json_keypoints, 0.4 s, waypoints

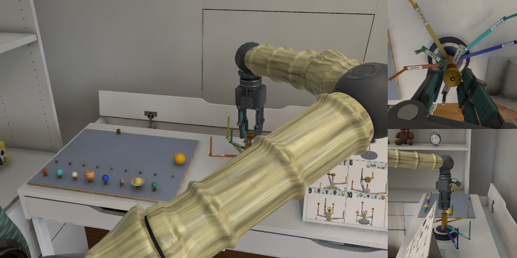R 758 -493 175, -3 -8 -100, -35 -93 8, 31. Camera -195 -419 669, 88 10 -46, 11 -99 0
{"arm": {"points": [760.6, -484.2, 294.5, 766.3, -469.7, 172.9, 748.7, -517.1, 177.0]}}

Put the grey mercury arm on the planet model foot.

{"arm": {"points": [756.9, -493.7, 286.9, 760.5, -484.6, 166.9, 753.6, -503.4, 166.9]}}
